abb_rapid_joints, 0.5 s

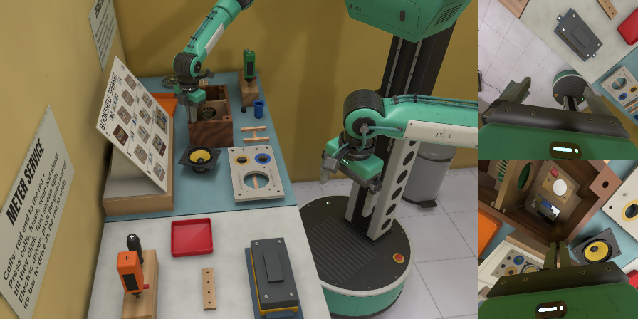R joints 26 52 -50 86 55 -72 12, 519 -413 133, 1 0 -100, -25 97 0, 7. L joints 54 52 -64 105 68 -91 48, 549 292 333, 0 0 -100, 0 -100 0, 110. Torso joints 930. Base. Camera 1097 652 963, -45 -61 -65, -80 60 -1
T_ROB_R: MoveAbsJ [26.1,51.8,-50.4,86.3,55.4,-72.2,12.3], vmax, fine, tool0;
T_ROB_R: g_MoveTo 6.5;
T_ROB_L: MoveAbsJ [53.5,51.7,-64.4,104.9,68.0,-91.4,47.9], vmax, fine, tool0;
T_ROB_L: g_MoveTo 110.0;
Set_torso [929.9];
Set_base [0.0,0.0,0.0];

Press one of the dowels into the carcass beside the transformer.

T_ROB_R: MoveAbsJ [25.9,52.0,-50.3,87.2,55.2,-72.4,12.9], vmax, fine, tool0;
T_ROB_R: g_MoveTo 16.5;
T_ROB_L: MoveAbsJ [53.5,51.9,-64.3,105.3,68.1,-91.4,48.2], vmax, fine, tool0;
Set_base [0.0,-0.1,0.0];
